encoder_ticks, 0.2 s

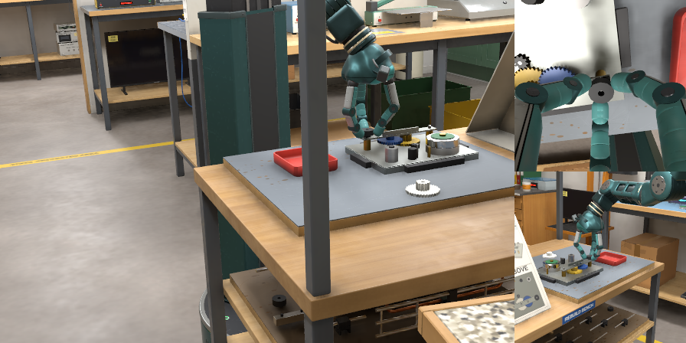R joints 48 13 74 38 -73 107, 395 -258 76, 0 -1 -100, -95 -30 0, 24, tips 0 -19 153, 18 11 153, -17 10 153. Torso joints 823. Base. Camera 1034 -1368 411, -61 73 -31, 78 63 -5
2598,2200,2890,2479,1223,3265,24,0,-19,153,18,11,153,-17,10,153,823,0,0,2048

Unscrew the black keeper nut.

2608,2274,2779,2501,1055,3008,6,0,-5,145,-2,-1,141,3,-1,140,823,0,0,2048
